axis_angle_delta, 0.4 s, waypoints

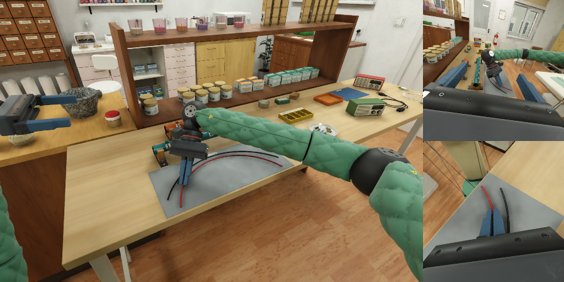R 570 249 871, -67 -5 -74, -7 100 0, 3. L 490 498 1110, 61 -79 -7, -79 -61 -5, 110. Camera 145 32 1339, 79 24 -56, 29 -96 0

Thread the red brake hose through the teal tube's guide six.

right position: 2.4 -1.1 4.9; rotation: 0.05 0.03 -1.00 5.3; gripper: 0.0
left position: 0.0 0.0 0.0; rotation: 0.58 -0.81 0.05 0.1
